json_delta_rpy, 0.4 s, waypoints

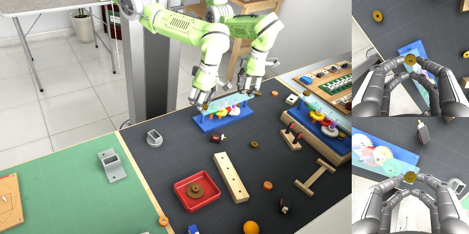R 406 -60 99, -5 -2 -100, 40 -92 0, 20, tips 18 -18 146, 18 18 146, -18 6 143, -18 -6 143. L 413 140 99, -2 -5 -100, 90 -43 0, 20, tips 19 18 147, 18 -18 147, -18 -8 143, -18 7 143. Base. Camera 953 -506 688, -61 39 -69, 49 87 6

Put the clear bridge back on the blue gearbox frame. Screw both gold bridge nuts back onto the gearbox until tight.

{"right": {"position": {"x": -1.9, "y": 4.9, "z": 3.1}, "rotation": {"roll": -0.2, "pitch": 0.0, "yaw": -16.8}, "grip": 0.20, "thumb": {"thumb_x": 0.0, "thumb_y": -3.1, "thumb_z": 0.2}, "index": {"index_x": 0.0, "index_y": 3.0, "index_z": 0.4}, "middle": {"middle_x": 0.0, "middle_y": 3.3, "middle_z": 0.3}, "ring": {"ring_x": 0.0, "ring_y": -3.3, "ring_z": 0.3}}, "left": {"position": {"x": -3.8, "y": 3.4, "z": 1.9}, "rotation": {"roll": -0.2, "pitch": -0.2, "yaw": -16.4}, "grip": 0.20, "thumb": {"thumb_x": 0.0, "thumb_y": 3.0, "thumb_z": 0.2}, "index": {"index_x": 0.0, "index_y": -2.6, "index_z": 0.2}, "middle": {"middle_x": 0.0, "middle_y": -2.7, "middle_z": -0.3}, "ring": {"ring_x": 0.0, "ring_y": 2.7, "ring_z": -0.3}}, "base": {"forward": 0.0, "left": 0.1, "turn_left": 0.0}}
